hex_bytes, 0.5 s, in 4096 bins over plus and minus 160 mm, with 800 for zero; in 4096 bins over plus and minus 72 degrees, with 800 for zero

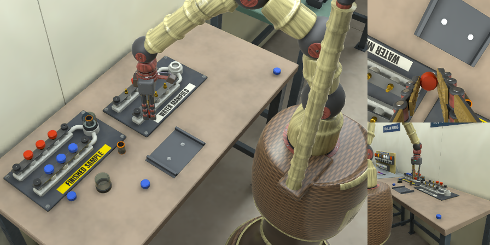R -121 1296 1178, 1 100 -1, -10 -1 -100, 30. Base. Camera 2297, 0 76 66, 100 0 0

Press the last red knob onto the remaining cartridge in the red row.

45636B7768037F86FBFF2800800800
